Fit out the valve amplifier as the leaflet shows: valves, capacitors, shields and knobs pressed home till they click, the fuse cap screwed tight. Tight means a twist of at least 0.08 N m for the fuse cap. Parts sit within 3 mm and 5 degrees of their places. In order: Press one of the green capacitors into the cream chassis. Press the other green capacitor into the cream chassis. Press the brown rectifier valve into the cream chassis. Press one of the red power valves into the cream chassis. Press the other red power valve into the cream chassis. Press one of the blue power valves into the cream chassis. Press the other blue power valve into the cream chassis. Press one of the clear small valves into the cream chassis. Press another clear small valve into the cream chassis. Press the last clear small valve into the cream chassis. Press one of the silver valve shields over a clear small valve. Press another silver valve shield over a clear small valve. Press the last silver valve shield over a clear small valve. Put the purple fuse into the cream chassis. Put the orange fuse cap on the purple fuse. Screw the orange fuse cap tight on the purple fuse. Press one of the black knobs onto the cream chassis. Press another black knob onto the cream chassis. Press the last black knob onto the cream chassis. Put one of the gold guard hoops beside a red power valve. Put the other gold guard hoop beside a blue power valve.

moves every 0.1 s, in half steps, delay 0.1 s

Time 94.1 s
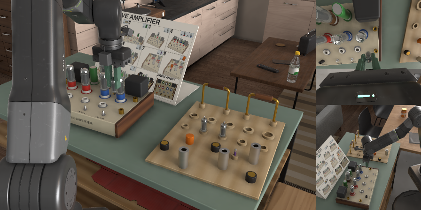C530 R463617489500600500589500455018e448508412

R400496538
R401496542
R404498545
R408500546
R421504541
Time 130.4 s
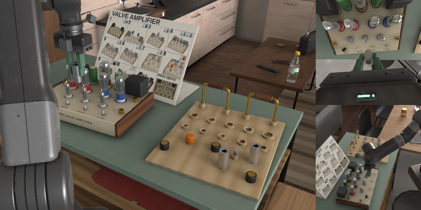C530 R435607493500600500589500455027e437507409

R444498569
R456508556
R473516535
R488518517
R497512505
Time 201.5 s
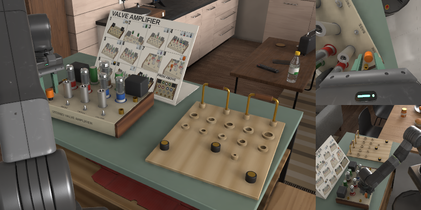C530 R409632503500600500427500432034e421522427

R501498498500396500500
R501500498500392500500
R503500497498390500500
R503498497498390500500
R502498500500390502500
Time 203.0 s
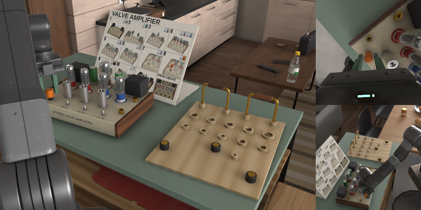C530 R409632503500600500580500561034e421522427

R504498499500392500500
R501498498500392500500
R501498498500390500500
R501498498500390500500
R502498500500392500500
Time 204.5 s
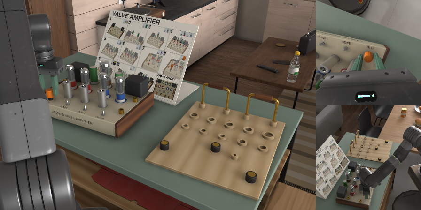C530 R409632503500600500401500516034e421522427

hold
hold
hold
hold
R502500500500508500500
R502500500500538500500
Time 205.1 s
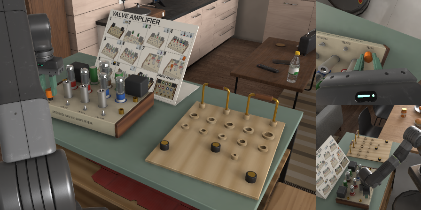C530 R409632503500600500402500518024e421522427

R502500500500570500500
R502500500502592500500
R502500500502604500500
R502500500500608500500
R502498500500610500500
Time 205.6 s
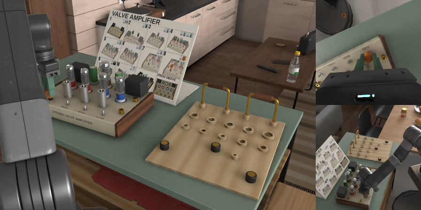C530 R409632503500600500442500581024e421522427

R500498500500610500500
R500498500500608500500
R500498500500608500500
R500498500500610500500
R500498500500610500500
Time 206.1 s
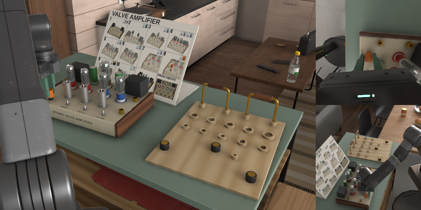C530 R409632503500600500550500587024e421522427

R500498500500610500500
R502498500500610500500
R502498500500608500500
R502498500500608500500
R502498500500610500500
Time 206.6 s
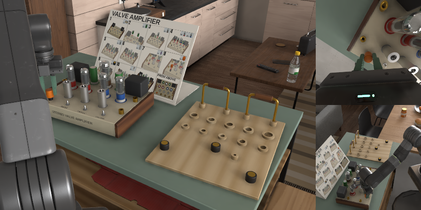C530 R409632503500600500599500511024e421522427

R502498500500610500500
R502498500500608500500
R502498500500608500500
R502498500500610500500
R502498500500610500500
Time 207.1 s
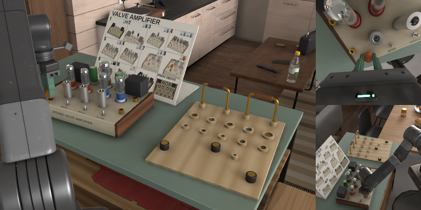C530 R409632503499600500560501420024e421522427

R502498500500610500500
R502498500500610500500
R502498500500608500500
R502498500500608500500
R502498500500602500500
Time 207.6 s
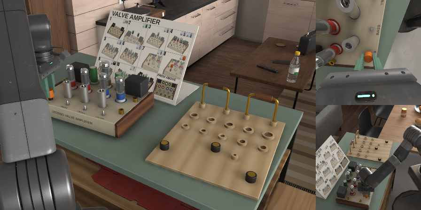C530 R409632503500600500461500408024e421522427

R502498500500582500500
R502498500500556500500
R502498500500528500500
hold
hold
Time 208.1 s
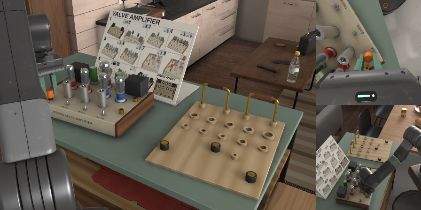C530 R409632503500600500418500442024e421522427

R502498500500500500510
hold
hold
R501498498
hold
R501498498500476500500
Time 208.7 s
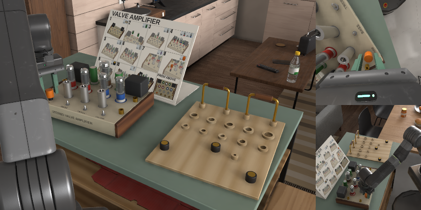C530 R409632503500600500418500442034e421522427

R501498498500444500500
R501498498500418500500
R502498500498400500500
R502500500498392500500
R503500497500390502500
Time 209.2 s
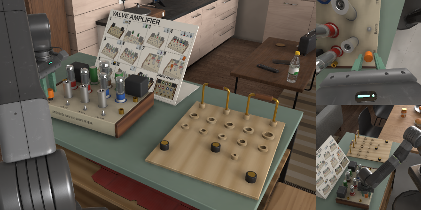C530 R409632503500600500483500401034e421523427

R503498497500390502500
R501496498500390500500
R502500500500390500500
R502500500500390500500
R501498498500392500500
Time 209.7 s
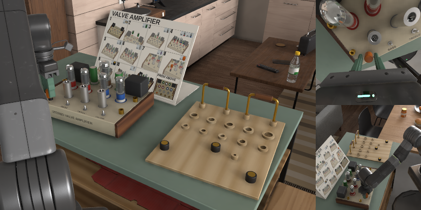C530 R409632503500600500570500428034e421522427

R501498498500392500500
R501498498500390500500
R502498500500390500500
R502498500500390500500
R503500497500390500500
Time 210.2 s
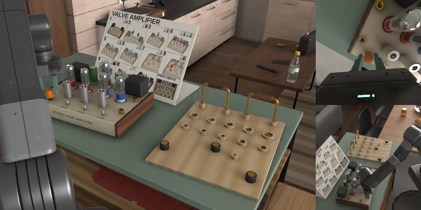C530 R409632503500600500597500524034e421522427

R503500497500390500500
R501498498500392500500
R502498500500392500500
R502498500500390500500
R501498498500390500500
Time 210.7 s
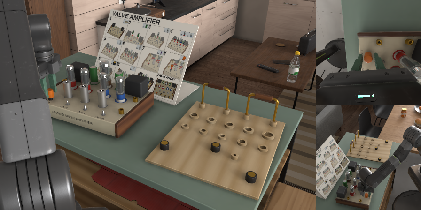C530 R409632503500600500528500596034e421522427

R501498498500390500500
R501498498500390500500
R502500500500390500500
R502500500500390500500
R501498498500392500500
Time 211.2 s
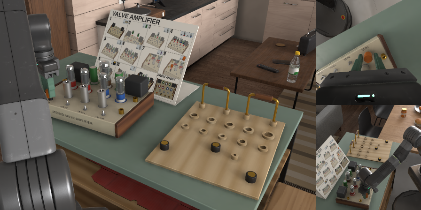C530 R409632503500600500424500564034e421523427

R501498498500408502500
R501498498500430502500
R504498499500458500500
hold
R501498498500498500500
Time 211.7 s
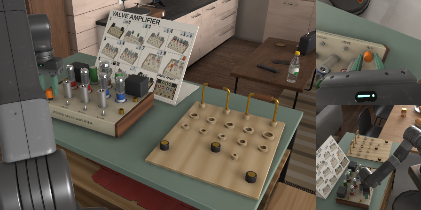C530 R409632503500600500401500515034e421522427

R501498498500500500484
hold
hold
hold
R502500500500502500500
R502500500500522500500
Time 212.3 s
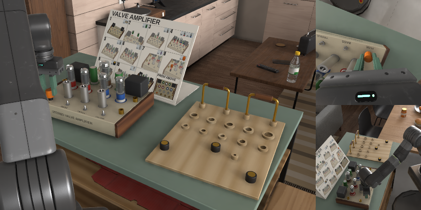C530 R409632503500600500401500515024e421522427

R502500500500554500500
R501500498500580500500
R501500498500596500500
R501500498500604500500
R502500500500606500500
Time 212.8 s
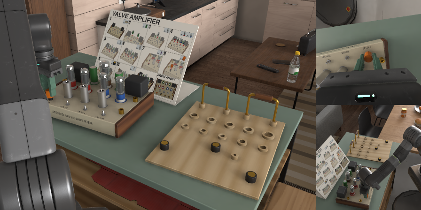C530 R409632503500600500424500565024e421522427

R502500500500606500500
R500500500500606500500
R500500500500606500500
R500498500500606500500
R500498500500606500500
